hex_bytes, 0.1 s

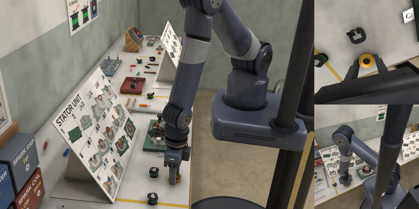R 67 668 799, 0 100 0, 26 0 97, 43. Base. Camera 1483, 1 46 89, 100 -2 0

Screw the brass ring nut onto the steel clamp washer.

7FB7F87687F97FD801A91800800800
